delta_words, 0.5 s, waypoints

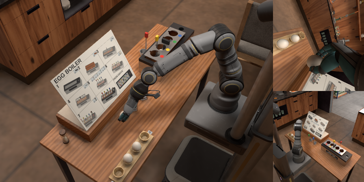R -56 973 679, -33 93 17, -47 -1 -89, 36, tips 12 14 104, 18 63 105, 3 62 105. Base. Camera 1180, 0 77 64, 100 1 0

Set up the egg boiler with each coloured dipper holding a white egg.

R right 25 up 7 away 181 cw 36 close 14t501515497i500491498m500496499 B500500500
